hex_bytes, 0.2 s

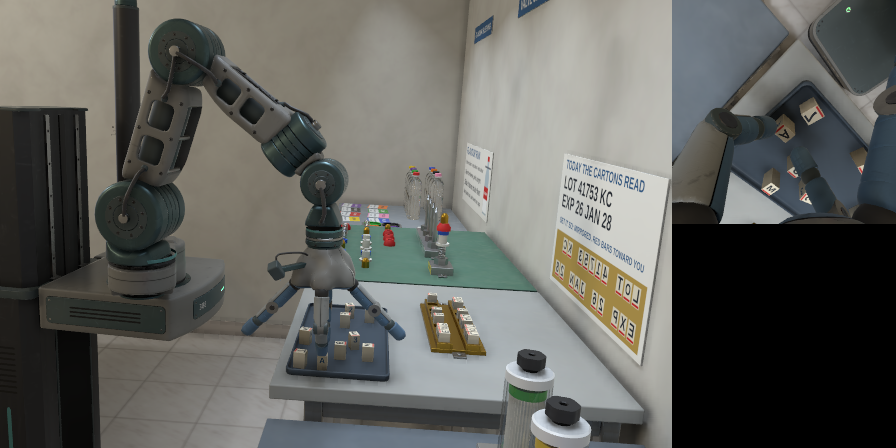R -4 381 944, 3 100 0, 5 0 100, 27, tips 0 -23 158, 124 0 138, 0 23 158, -124 0 138. Base. Camera 437, 1 19 98, 100 -5 0

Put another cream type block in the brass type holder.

7F87FA8087FC7FA7F5D4D800800800800800800800800800800800800800800800
